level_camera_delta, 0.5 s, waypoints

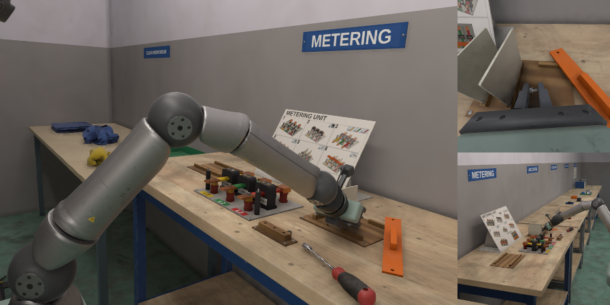R 341 363 889, 58 59 57, 72 -3 -69, 18. Base. Camera 385, 1 21 98, 100 -4 0

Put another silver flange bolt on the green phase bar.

R496481495500500500482 B500500500
